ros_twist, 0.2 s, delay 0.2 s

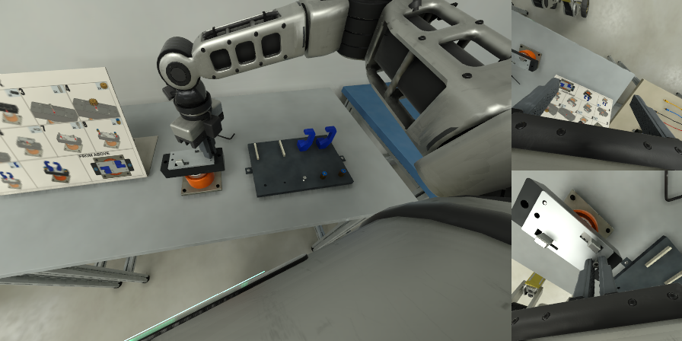R 429 -34 123, 0 0 -100, 66 -76 0, 9. L 324 393 494, 0 0 -100, 0 100 0, 110. Base. Head -23 54. Camera 107 -28 456, 54 -23 -81, -39 -92 0

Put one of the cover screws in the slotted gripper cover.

right_twist: {linear: {x: -0.003, y: 0.001, z: 0.000}, angular: {x: -0.01, y: -0.04, z: -2.25}}
right_gripper: {position: 0.000}
left_twist: {linear: {x: 0.000, y: 0.000, z: 0.000}, angular: {x: 0.00, y: 0.00, z: 0.00}}
left_gripper: {position: 0.110}
cmd_vel: {linear: {x: 0.000, y: 0.000}, angular: {z: 0.00}}
head: {pan: 0.00, tilt: 0.00}
